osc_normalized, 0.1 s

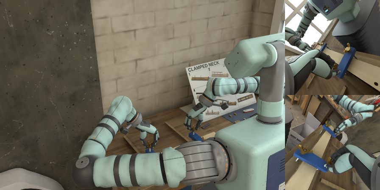R 393 -31 125, 0 0 -100, 22 98 0, 9, tips 13 29 104, 18 51 105, 4 51 104. L 391 192 125, -1 0 -100, 37 93 0, 9, tips 13 -28 104, 18 -48 105, 3 -51 105. Base. Camera -347 608 775, 79 -42 -45, -49 -87 -4

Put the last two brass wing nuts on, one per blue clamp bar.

[0.000, 0.000, -0.016, 0.000, 0.000, 0.000, 1.00, 0.000, 0.000, 0.000, 0.000, 0.000, 0.000, 0.000, 0.000, 0.000, 0.000, -0.001, -0.013, 0.000, 0.000, 0.000, 1.00, 0.001, 0.009, 0.001, 0.000, 0.000, 0.000, 0.000, 0.000, 0.000, 0.000, 0.000, 0.000]
